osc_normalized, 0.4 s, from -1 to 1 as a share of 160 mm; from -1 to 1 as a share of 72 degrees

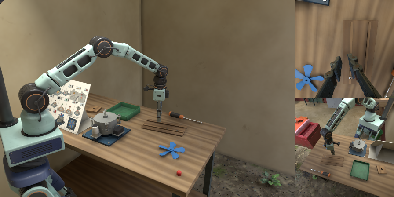R 652 -55 93, -1 -1 -100, 66 75 -1, 20. Base. Camera -111 -1040 742, 52 76 -39, 82 -57 0

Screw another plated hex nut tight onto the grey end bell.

[0.234, -0.163, -0.162, 0.002, 0.002, 0.182, 0.71, 0.000, 0.000, 0.000]
